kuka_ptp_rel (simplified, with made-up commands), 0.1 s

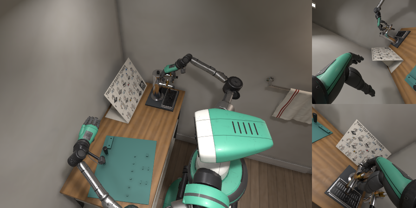R joints 92 107 -76 93 109 -63 -26, 406 -577 1047, 5 3 -100, 99 16 6, 40, tips 15 19 125, 24 75 125, 6 74 126, -10 41 64, -22 40 57. L joints 89 30 -57 66 122 -60 -76, 642 29 1161, 42 -50 -76, 14 86 -49, 96, tips 15 12 123, 21 -106 124, 4 -106 125, -13 -107 122, -28 -104 102. Torso joints 250. Base. Camera 169 502 2084, 18 -62 -76, -95 -30 2

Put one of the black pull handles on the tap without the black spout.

R: PTP_REL {A1 0.13, A2 -0.27, A3 0.84, A4 -0.28, A5 -0.20, A6 -0.93, A7 0.32}
R: GRIP(40.7)
R: SET_ring({ring_x 0.0, ring_y 0.1, ring_z 1.1})
R: SET_little({little_x 0.1, little_y 0.1, little_z 1.1})
